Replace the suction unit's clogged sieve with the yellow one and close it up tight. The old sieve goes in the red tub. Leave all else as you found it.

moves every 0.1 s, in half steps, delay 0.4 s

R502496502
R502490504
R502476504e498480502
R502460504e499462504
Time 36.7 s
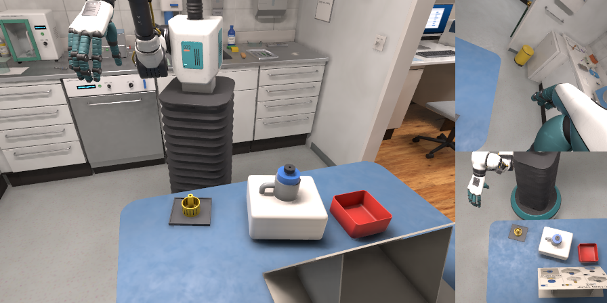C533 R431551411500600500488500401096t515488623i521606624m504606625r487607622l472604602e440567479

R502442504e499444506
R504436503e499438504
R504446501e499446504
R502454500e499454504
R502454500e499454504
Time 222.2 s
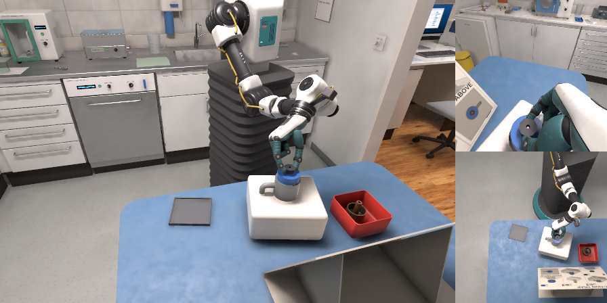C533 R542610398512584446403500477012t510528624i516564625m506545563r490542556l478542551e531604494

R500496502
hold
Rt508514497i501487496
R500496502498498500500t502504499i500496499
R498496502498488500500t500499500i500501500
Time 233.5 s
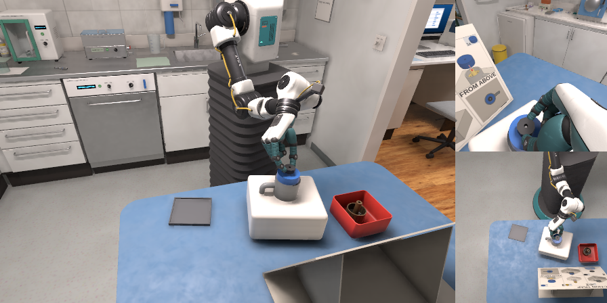C533 R542610399529584454416500446010t510529624i515565625m507544566r491540558l479540553e522610498

hold
Rm500501499r500502499l500501499
Rt510518495i502483495r500501499
R502496498500498500500t505509498i501492498
R503498494500496500500t500499500i501500500m500499501r500499501l500499501
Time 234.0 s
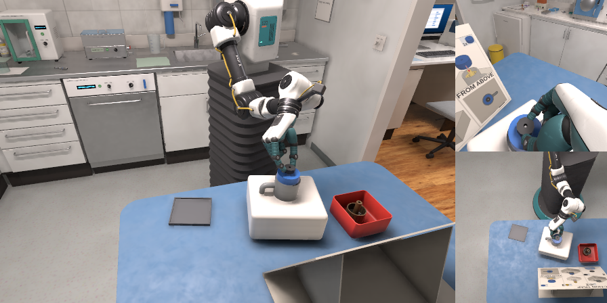C533 R542610399529584455416500446010t511530623i515565625m507545563r490542556l478542551e522611498

R501500490500472500500t500498500i500502500r500499501
R497502490498440498500t501496500i500504500
R495502491498420498500t502497500i500504500
R496500497498442500500
Rt500499500i500501500
R505496505500494500500
Rt499501500
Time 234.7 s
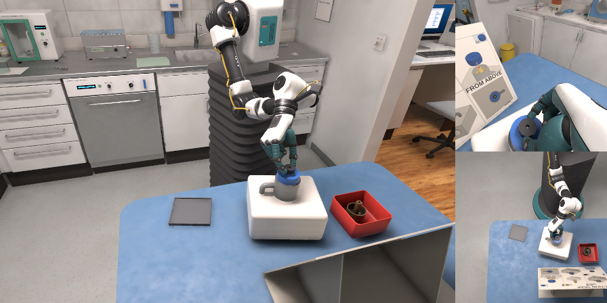C533 R542610398537584461427500432015t510526624i515568625m507544563r490541557l478541552e516612497

R502496504
Rt504501500i500499500m500500502r500500502l501499502
Rt504504500i500495500m500499511r500499509l501498508
hold
Rt501499500i500495500
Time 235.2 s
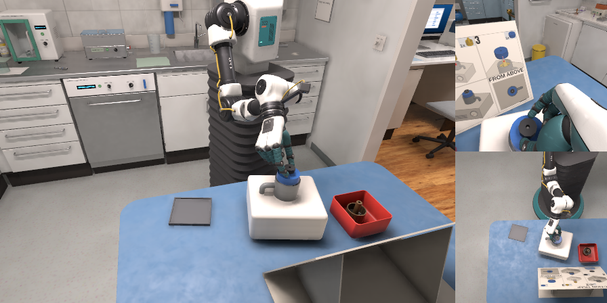C533 R542610397546584471447500415019t511523624i515571625m507544563r490541557l478541552e507614495

Rt501498500i500495500
Rt501505499i500495499m499501500
Rt502513497i502489496m500500497r500500498l500500497
Rt501515497i502488496r500500497l501500497
Rm500500497
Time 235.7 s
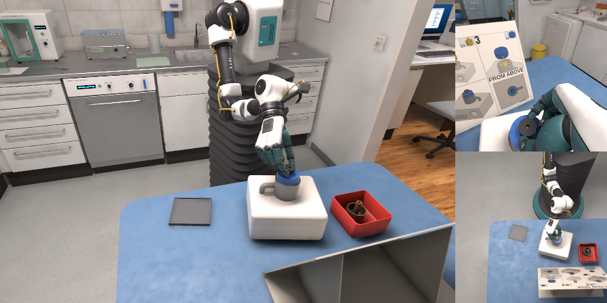C533 R542610397546584471447500415016t515523624i515565626m507543574r490540566l479539560e507614495

R501494504498512500500t501514497i501488496m500500497r500500497l501501497
R503496506498532500500t502514497i502487496m500500497r500500497
R503496508498550500500m500500497
R505496507500556500500t503516496i502485495m500500497r500500497l500500498
R503496508500548500500t505518495i502483494m500500497l500500498
R498496502500482500500t507518495i502481493m500500497r500501497l500500498
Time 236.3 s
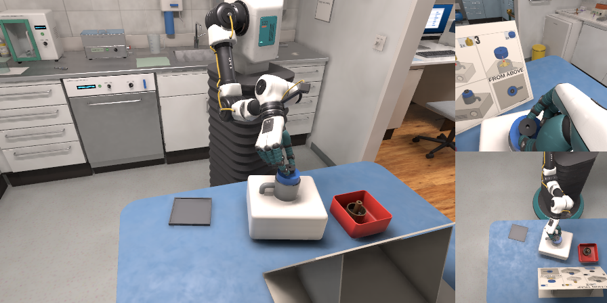C533 R542610397545584469443500418013t514526624i515564625m507544570r490540562l479540556e510614497

Rm500500497l500501498
Rt505516496m500501498
Rt501518495i502483494m500501498r500501499
hold
Rt501510498i501491498
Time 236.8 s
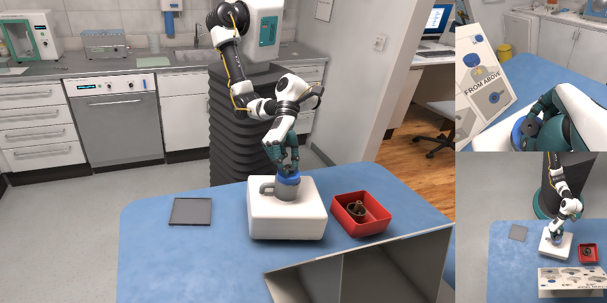C533 R543611397536584458424500436011t513528623i516565625m507544566r490540558l479540553e518612498

R497494508500496500500t500501500i500499500m500499501r500499500
R495494509498484502500t500498500i500502500
R495492507498468502500t500496500i500503500
R495492505500464502500
R496492502500474500500t500498500
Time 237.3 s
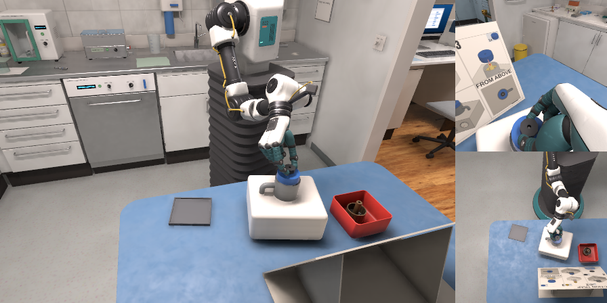C533 R542610397540584462431500427013t516526624i516565625m507545563r490542557l478541551e514613498

hold
R504498503500498500500
Ri500501500m500500503r500500503l500499502
Ri500502500m500500505r500500504l501498502
Rl501498502
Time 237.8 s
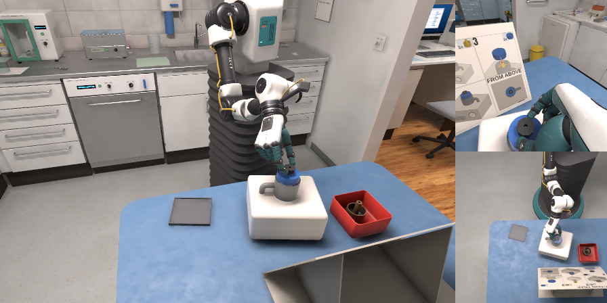C533 R541610398546584471447499415018t516522624i516568625m507544564r491541557l478541551e506614496

R498496502l500500502
Rt499505500i499496500m500500506r499500506l500500506
hold
Ri500496500r500500504
Rt499504500i500501500
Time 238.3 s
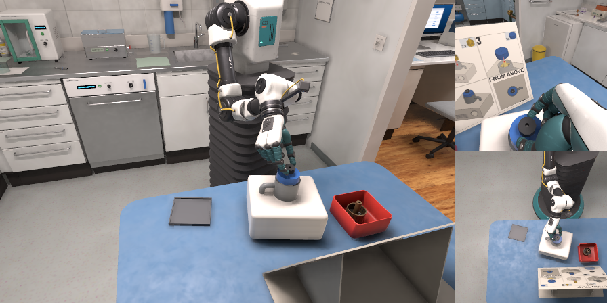C533 R542610398546584471447499415019t516522624i516570625m507544568r491540561l479539554e507614496

Rt500505499i501494499
Rt501512497i502486496m500500497r500500497l500500498
Rt502518494i503479493
Rm500500497r500500497l501500497
R500496502500510500500t502518495i502480494m500500497r500500497
R502496502500528500500m500500497r500500497l501501498
R502496504500546500500t502519494m500500497r500500497l500500498
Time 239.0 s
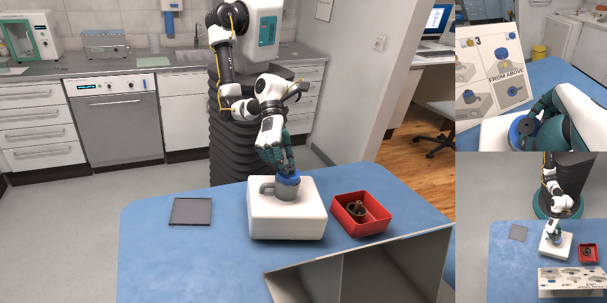C533 R541610398546584471447499415012t515528624i516566625m507543572r490540564l479539558e506614496

R505498505500554500500t504520494i503482494m500500497r500500497l500500498
R506498503500552500500
R506498501500538500500t506519494m500500497r500501497l500501498
R504500499498526500500
R502500500498520500500t510519495m500501497l500501498
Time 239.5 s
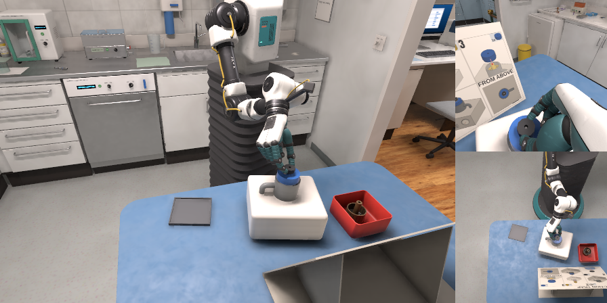C533 R541610398538584461428500431011t512528624i515564625m507544567r490540560l479539555e516613498

R504500499500520500500
R502498500500496500500r499501499l500501499
hold
hold
hold
